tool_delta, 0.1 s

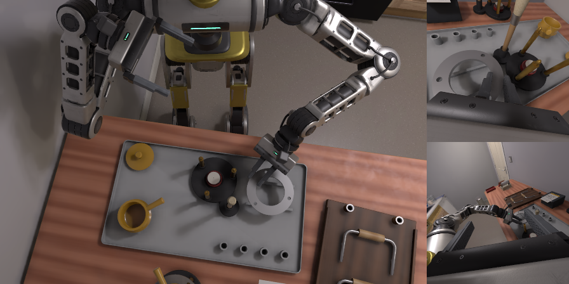R -80 589 339, 89 29 -35, -40 11 -91, 110. L 117 913 164, -51 64 -58, -75 0 66, 24. Base. Camera 979, -1 96 28, 100 1 0

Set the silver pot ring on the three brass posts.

R500500500 L537509469510499493476
